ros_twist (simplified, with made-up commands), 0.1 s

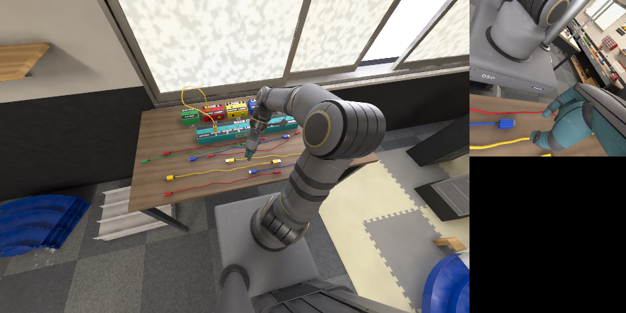R 319 7 104, -3 1 -100, -74 67 3, 15, tips 13 20 104, 13 59 105, 5 37 62. Base. Camera 7 144 626, 52 -11 -85, -21 -98 0

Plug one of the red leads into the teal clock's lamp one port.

twist: {linear: {x: 0.034, y: -0.043, z: -0.047}, angular: {x: -0.61, y: 0.32, z: 0.92}}
gripper: {position: 0.015}
thumb: {thumb_x: 0.000, thumb_y: 0.000, thumb_z: 0.000}
index: {index_x: 0.000, index_y: 0.000, index_z: 0.000}
middle: {middle_x: 0.000, middle_y: 0.000, middle_z: 0.000}
cmd_vel: {linear: {x: 0.000, y: 0.000}, angular: {z: 0.00}}
